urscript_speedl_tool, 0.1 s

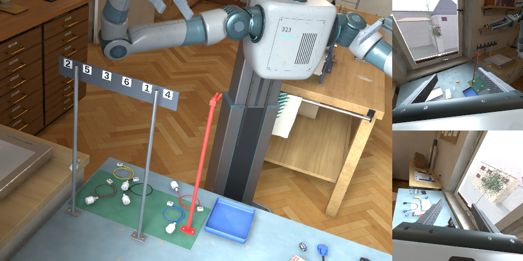R 5 387 1196, 51 31 -80, -76 -27 -59, 86. L 634 460 1332, -68 36 -63, -71 -11 70, 128. Camera 1895, 8 53 85, 99 -15 0

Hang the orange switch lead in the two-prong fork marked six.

speedl(in_tool([-0.134, -0.014, 0.071, -0.04, 0.17, 0.38]), a=5) # right
rq_move(163) # right
speedl(in_tool([0.000, 0.000, 0.000, 0.00, 0.00, 0.00]), a=5) # left
rq_move(0) # left
